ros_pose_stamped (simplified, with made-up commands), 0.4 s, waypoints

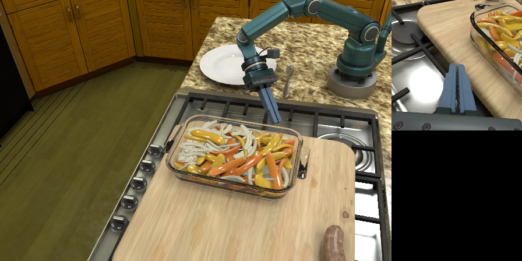R 49 389 85, -71 39 -59, 34 92 19, 3. Camera -355 1139 770, 52 -56 -65, -76 -65 -5
pose: {position: {x: 0.0492, y: 0.3886, z: 0.0848}, orientation: {x: -0.117, y: -0.883, z: -0.162, w: 0.425}}
gripper: {position: 0.0026}

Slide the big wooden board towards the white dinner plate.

pose: {position: {x: 0.0402, y: 0.4275, z: 0.0879}, orientation: {x: -0.251, y: -0.839, z: -0.176, w: 0.449}}
gripper: {position: 0.0000}
